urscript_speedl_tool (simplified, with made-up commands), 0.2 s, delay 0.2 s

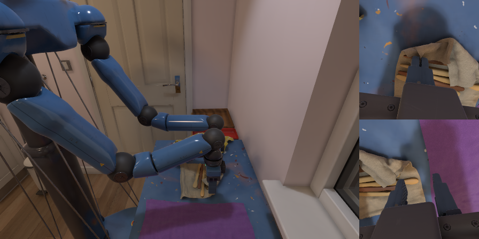R 99 597 527, 0 100 0, -5 0 -100, 44. L 133 634 697, 0 100 0, -6 0 -100, 2. Base. Camera 1504, -2 48 87, 100 5 0

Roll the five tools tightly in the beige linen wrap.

right: speedl(in_tool([0.000, 0.000, 0.000, 0.00, 0.00, 0.00]), a=5)
right: rq_move(137)
left: speedl(in_tool([0.038, -0.031, 0.005, 0.00, 0.16, 0.00]), a=5)
left: rq_move(247)
set_base([0.000, 0.000, 0.00])
